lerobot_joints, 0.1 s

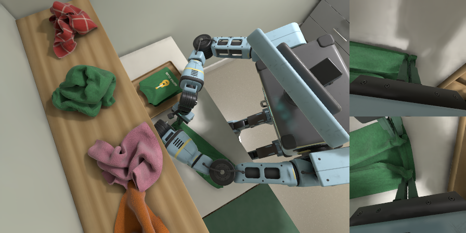R joints 93 34 -80 106 -119 78 31, 503 -100 18, 19 17 -97, 64 -77 -1, 5. L joints 105 -3 -87 47 -98 82 89, 595 -23 17, -5 -6 -100, 64 -77 1, 6. Torso joints 379. Base. Camera 581 237 1044, -5 -34 -94, -99 14 0
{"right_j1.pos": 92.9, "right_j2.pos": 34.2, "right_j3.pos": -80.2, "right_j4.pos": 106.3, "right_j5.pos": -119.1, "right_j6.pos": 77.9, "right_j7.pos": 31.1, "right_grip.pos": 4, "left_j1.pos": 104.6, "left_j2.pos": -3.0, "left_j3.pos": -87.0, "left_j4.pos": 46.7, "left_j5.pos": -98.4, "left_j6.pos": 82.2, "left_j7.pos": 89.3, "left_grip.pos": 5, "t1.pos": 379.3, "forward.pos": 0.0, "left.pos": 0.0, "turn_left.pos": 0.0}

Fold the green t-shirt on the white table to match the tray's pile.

{"right_j1.pos": 93.3, "right_j2.pos": 34.3, "right_j3.pos": -80.2, "right_j4.pos": 107.1, "right_j5.pos": -119.6, "right_j6.pos": 78.5, "right_j7.pos": 31.7, "right_grip.pos": 2, "left_j1.pos": 105.0, "left_j2.pos": -2.5, "left_j3.pos": -87.0, "left_j4.pos": 47.9, "left_j5.pos": -98.6, "left_j6.pos": 82.3, "left_j7.pos": 90.0, "left_grip.pos": 3, "t1.pos": 379.1, "forward.pos": 0.0, "left.pos": 0.1, "turn_left.pos": 0.0}
